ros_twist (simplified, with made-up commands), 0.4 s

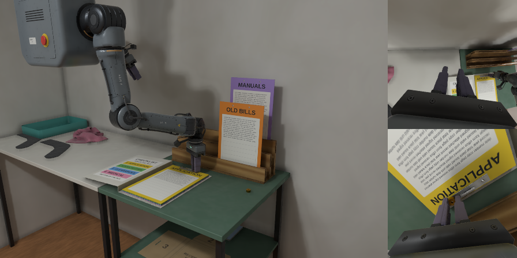R 396 -348 33, 0 0 -100, 39 92 0, 16. L 451 87 426, 46 -18 -87, -20 -98 10, 24. Base. Camera -675 -1194 595, 75 60 -26, 62 -78 -1

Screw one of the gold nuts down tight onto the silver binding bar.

right_twist: {linear: {x: 0.001, y: -0.001, z: 0.000}, angular: {x: -0.01, y: 0.00, z: -2.25}}
right_gripper: {position: 0.010}
left_twist: {linear: {x: 0.000, y: 0.000, z: 0.000}, angular: {x: 0.00, y: 0.00, z: 0.00}}
left_gripper: {position: 0.024}
cmd_vel: {linear: {x: 0.000, y: 0.000}, angular: {z: 0.000}}
